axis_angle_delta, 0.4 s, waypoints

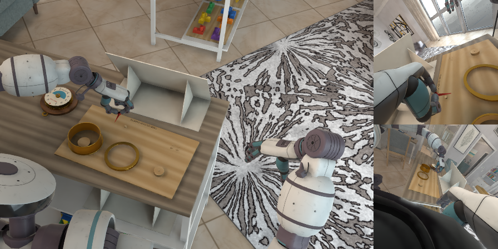R 418 -698 1083, 0 1 -100, 64 77 1, 119, tips 21 -14 152, 30 130 154, 6 130 154. L 739 -157 950, 2 -6 -100, -16 99 -6, 0, tips 24 -44 133, 27 -71 136, 9 -55 79. Base. Camera -320 -405 2143, 65 -2 -76, 4 -100 6

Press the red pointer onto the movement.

right position: 0.0 0.0 0.0; rotation: -0.77 0.61 0.17 0.1; thumb: 0.0 0.0 0.0; index: 0.0 0.0 0.0; middle: 0.0 0.0 0.0
left position: 4.5 10.8 -0.1; rotation: 0.08 0.13 -0.99 4.3; thumb: 0.1 -0.9 -0.4; index: 0.1 0.9 -0.5; middle: 0.0 0.0 0.1
base: 0.0 0.0 0.0
